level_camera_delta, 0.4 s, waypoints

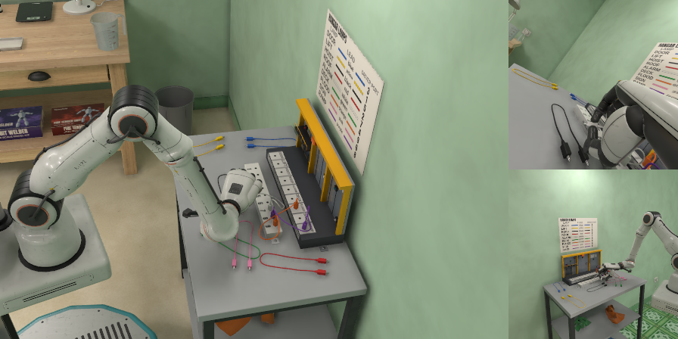R 7 1180 1256, 18 79 59, 23 -61 76, 0, tips 24 52 154, 26 79 157, 9 64 88, -15 61 79, -32 60 72. Base. Camera 2033, 3 65 76, 100 -4 0

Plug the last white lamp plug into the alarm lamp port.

R527491505492524477500t502515493i502485491m500500501r500500500l500500500 B500500500
